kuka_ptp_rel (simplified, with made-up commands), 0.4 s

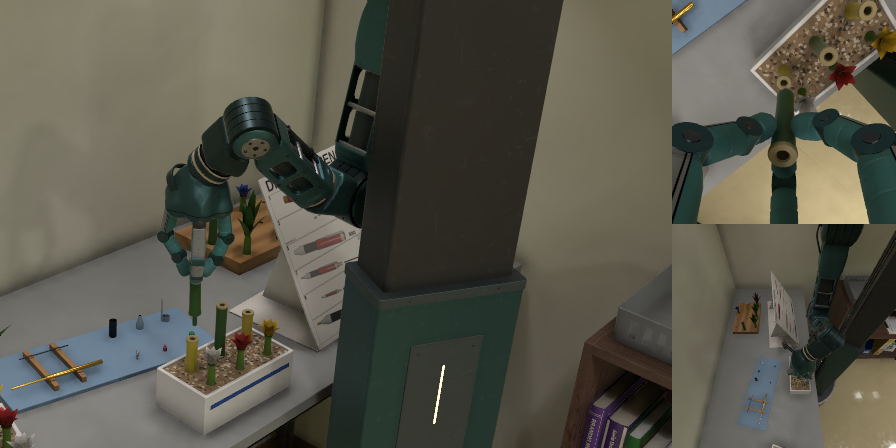R joints -111 2 129 -39 -109 -133, 35 300 234, 0 0 -100, -72 -69 0, 13, tips 0 -15 152, 13 7 152, -12 7 152. Torso joints 802. Base. Camera -1278 756 988, 80 -41 -43, -41 -91 10

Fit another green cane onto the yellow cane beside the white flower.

PTP_REL {A1 0.18, A2 -1.49, A3 -2.68, A4 0.85, A5 3.36, A6 2.56}
GRIP(0.0)
